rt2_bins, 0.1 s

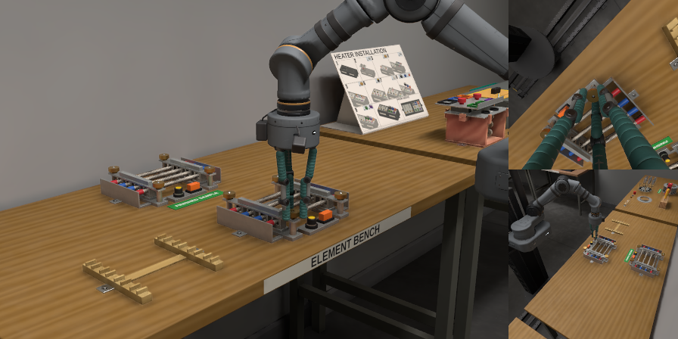R 434 357 58, 0 0 -100, 3 100 0, 25. Base. Camera -287 1232 487, 66 -70 -29, -73 -68 -1

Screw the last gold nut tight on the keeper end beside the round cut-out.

0 128 128 128 128 128 86 216 128 128 128
